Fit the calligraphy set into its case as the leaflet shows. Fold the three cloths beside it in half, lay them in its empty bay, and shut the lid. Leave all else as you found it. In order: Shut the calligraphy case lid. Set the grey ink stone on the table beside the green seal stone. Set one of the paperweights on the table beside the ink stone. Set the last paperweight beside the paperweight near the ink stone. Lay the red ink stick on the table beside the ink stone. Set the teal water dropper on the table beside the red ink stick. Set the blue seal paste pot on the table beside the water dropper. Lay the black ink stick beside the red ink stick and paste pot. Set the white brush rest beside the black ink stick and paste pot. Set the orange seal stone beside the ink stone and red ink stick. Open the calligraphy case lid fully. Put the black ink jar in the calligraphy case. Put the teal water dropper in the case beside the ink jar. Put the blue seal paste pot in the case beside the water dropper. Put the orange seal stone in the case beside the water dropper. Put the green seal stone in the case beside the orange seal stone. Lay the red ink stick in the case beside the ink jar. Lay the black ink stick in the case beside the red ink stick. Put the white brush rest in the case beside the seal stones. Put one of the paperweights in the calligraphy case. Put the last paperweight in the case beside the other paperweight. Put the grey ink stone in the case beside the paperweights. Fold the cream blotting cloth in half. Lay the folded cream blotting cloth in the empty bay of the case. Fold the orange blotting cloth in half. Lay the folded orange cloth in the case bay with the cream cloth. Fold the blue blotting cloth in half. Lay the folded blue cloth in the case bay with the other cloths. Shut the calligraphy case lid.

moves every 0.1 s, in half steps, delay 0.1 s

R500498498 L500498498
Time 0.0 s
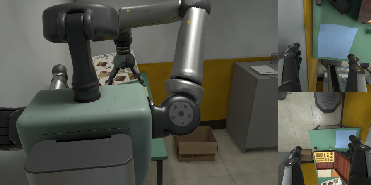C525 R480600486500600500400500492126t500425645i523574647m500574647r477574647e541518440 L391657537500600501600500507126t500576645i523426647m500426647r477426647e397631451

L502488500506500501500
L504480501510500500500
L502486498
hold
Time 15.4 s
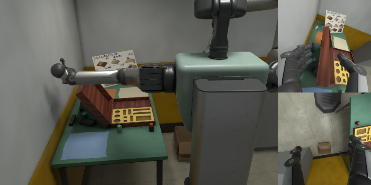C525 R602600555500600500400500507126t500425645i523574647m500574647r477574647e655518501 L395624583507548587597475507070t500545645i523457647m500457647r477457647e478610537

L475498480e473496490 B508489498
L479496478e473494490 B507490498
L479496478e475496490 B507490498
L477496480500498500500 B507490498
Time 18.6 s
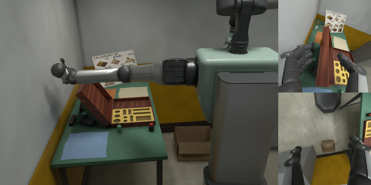C525 R628600567500600500401500510126t500425645i523574647m500574647r477574647e681518512 L395624583507548587596474507070t500545645i523457647m500457647r477457647e479607539

hold
hold
hold
hold
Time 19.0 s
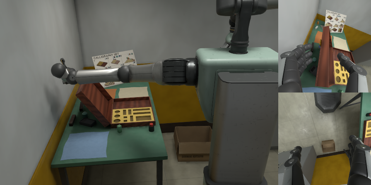C525 R628600568500600500401500510126t500425645i523574647m500574647r477574647e681518512 L396624583507548587596474507070t500545645i523457647m500457647r477457647e479607539

L500502502i500501500m500501500r500501500
L501506508500500498500t500496500i500504500m500504500r500504500
L499510516t500492500i500508500m500508500r500508500
L499512520498500498500t500489500i500510500m500510500r500510500
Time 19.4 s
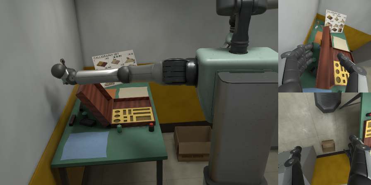C525 R628600568500600500401500510126t500425645i523574647m500574647r477574647e681518512 L395626585507548587596473507067t500544645i523459647m500459647r477459647e479608539

L499514520499502496500t500488500i500511500m500511500r500511500
L499514520t500488500i500512500m500512500r500512500
L497514520500500498500t500488500i500512500m500512500r500512500
L497514518498500498500t500497500i500501500m500501500r500501500
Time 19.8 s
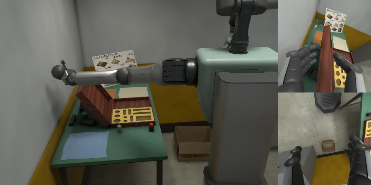C525 R628600568500600500401500510126t500425645i523574647m500574647r477574647e681518512 L394630591510549587595471506037t500529646i523474647m500474647r477474647e477610537

L499514520499500496500t500492498i500504499m500504499r500504499
L499514520501500496500t500497500i500502500m500502500r500502500
L499514520500500498500t500497500i500502500m500502500r500502500
L499514520500502498500t500492498i500504499m500504499r500504499
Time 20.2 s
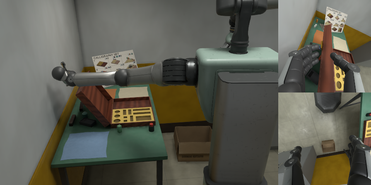C525 R628600568500600500401500510126t500425645i523574647m500574647r477574647e681518512 L393633595511549587595468506030t500524645i523477647m500477647r477477647e475611535

L499514520501502496500t500499500i500501500m500501500r500501500
L497514520499500496500t500497499i500502500m500502500r500502500
L499514518t500493498i500504499m500504499r500504499
L499514518500500498500t500500501i500501500m500501500r500501500
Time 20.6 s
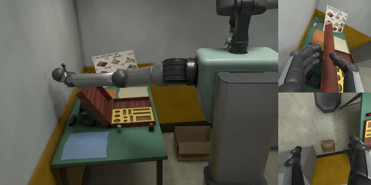C525 R628600568500600500401500510126t500425645i523574647m500574647r477574647e681518512 L392637601513549586594466505023t500520644i523480646m500480646r477480646e472611531

L499514520500500498500t500496499i500502499m500502499r500502499
L497512518498500498500t500503502i500499501m500499501r500499501
L500510514498500498500t500503501
L501506508500500498500
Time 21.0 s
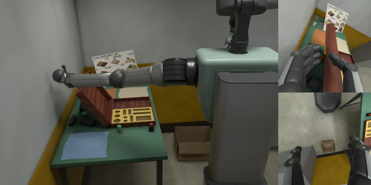C525 R628600568500600500401500510126t500425645i523574647m500574647r477574647e681518512 L391641605515549586593464505022t500520645i523480647m500480647r477480647e468610527

hold
hold
hold
hold
hold
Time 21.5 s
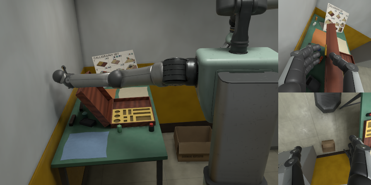C525 R628600568500600500401500510126t500425645i523574647m500574647r477574647e681518512 L391641606515549586593463505024t500521645i523480647m500480647r477480647e467609527

L507496497
L507494497
L506494499
hold
hold
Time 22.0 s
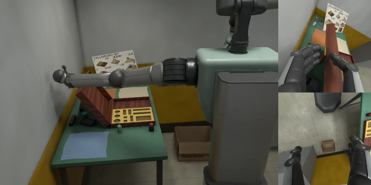C525 R628600568500600500401500510126t500425645i523574647m500574647r477574647e681518512 L392641606515549586593463505024t500521645i523480647m500480647r477480647e468610527

Lt500499500i500501500m500501500r500501500
L504498501t500496500i500504500m500504500r500504500
L505502505t500497499i500502499m500502499r500502499
L505504509t500491497i500505498m500505498r500505498
L506504511t500498500i500503500m500503500r500503500
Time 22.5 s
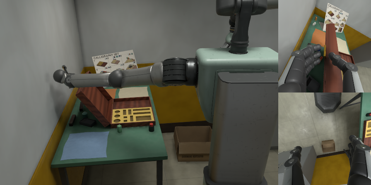C525 R628600568500600500401500510126t500425645i523574647m500574647r477574647e681518512 L392642607515549586593463505020t500519645i523482647m500482647r477482647e468610527

L506504511t500496499i500502500m500502500r500502500
L506504511t500492497i500504499m500504499r500504499
L505502509t500502501i500499500m500499500r500499500
L503500505t500498500i500502500m500501500r500501500
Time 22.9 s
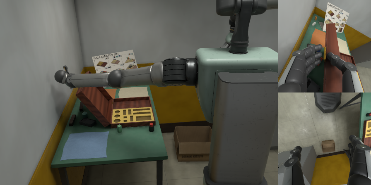C525 R628600568500600500401500510126t500425645i523574647m500574647r477574647e681518512 L393643610515549586593463504011t500514643i523485646m500485646r477485646e467609526

L504498501t500495498i500503499m500503499r500503499
Lt500494498m500504499r500504499
Lt500504502i500498501m500499501r500499501
Lt500507503
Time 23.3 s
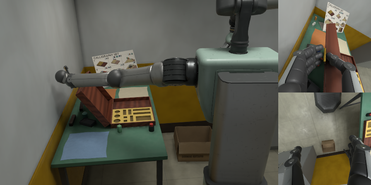C525 R628600568500600500401500510126t500425645i523574647m500574647r477574647e681518512 L393644612515549586593463504006t500511643i523488645m500488645r477488645e466608526

L503496496t500507503
L512490498499502504500t500506502
L524480500499502508500
L536472500498500514500t500504501
